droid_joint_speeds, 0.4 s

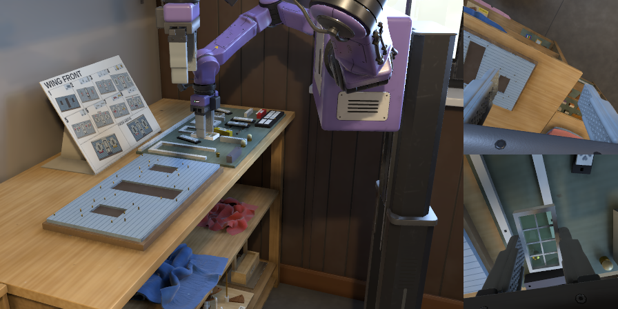R joints 107 59 52 114 66 76 52, 446 -258 80, 1 0 -100, -35 -94 -1, 42. L joints 164 62 41 114 -14 -121 82, 401 301 395, 0 0 -100, 0 100 0, 94. Torso joints 824. Base. Camera 235 1227 600, 8 -93 -37, -100 -8 -1

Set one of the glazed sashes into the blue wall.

[-0.21, -0.65, 0.25, -0.45, 0.17, -0.10, 0.17, 0.66, 0.00, 0.00, 0.00, 0.00, 0.00, 0.00, 0.00, 0.00, 0.000, 0.000, 0.000, 0.000]
